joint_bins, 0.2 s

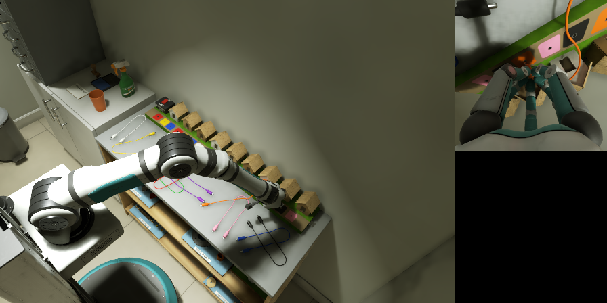R joints 34 64 75 55 27 -92, 718 -330 68, 53 9 -84, 83 16 54, 10, tips 0 -14 147, 13 -4 147, 8 10 146, -8 10 146, -13 -4 147. Torso joints 774. Base. Camera 17 -603 1203, 51 39 -77, 66 -75 6

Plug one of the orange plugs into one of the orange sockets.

132 128 135 172 129 83 0 128 128 128 128 128 128 128 128 128 129 128 128 128 128 128 128 128 128 128
